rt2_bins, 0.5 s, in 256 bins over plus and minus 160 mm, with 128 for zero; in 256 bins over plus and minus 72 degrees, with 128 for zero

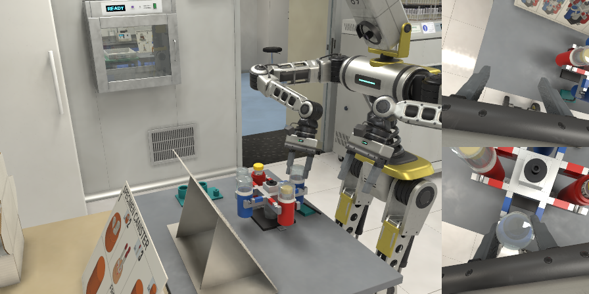R 367 -1 150, 32 17 -93, 48 -88 0, 50. L 363 262 233, 42 2 -91, 6 -100 1, 80. Base. Camera 1055 1025 722, -35 -86 -36, -92 39 -3

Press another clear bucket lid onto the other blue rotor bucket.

0 128 128 123 128 128 128 164 128 128 128 128 128 128 69 128 128 128
